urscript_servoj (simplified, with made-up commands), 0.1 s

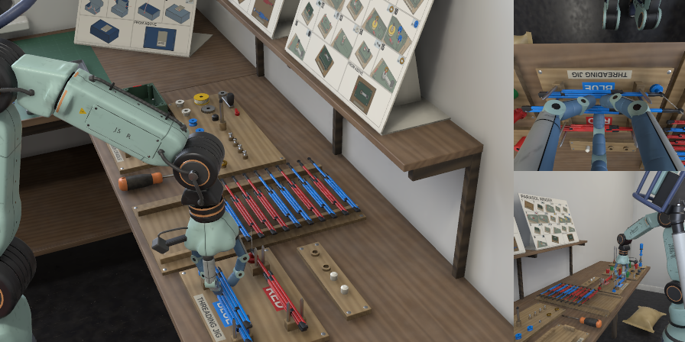R joints 26 -9 116 7 56 -89, 355 -150 75, 6 -3 -100, 50 87 0, 15, tips 0 -15 145, 10 4 145, -19 10 147. Torso joints 25. Base. Camera 73 -1149 952, 29 80 -53, 93 -36 -4
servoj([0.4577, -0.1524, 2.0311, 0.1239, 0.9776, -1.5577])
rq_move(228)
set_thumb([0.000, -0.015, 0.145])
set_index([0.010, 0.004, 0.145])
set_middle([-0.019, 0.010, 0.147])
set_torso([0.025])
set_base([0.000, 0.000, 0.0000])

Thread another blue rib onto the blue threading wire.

servoj([0.4573, -0.1446, 2.0457, 0.1256, 0.9554, -1.5597])
rq_move(254)
set_thumb([0.000, -0.013, 0.144])
set_index([0.005, 0.004, 0.143])
set_middle([-0.009, 0.004, 0.143])
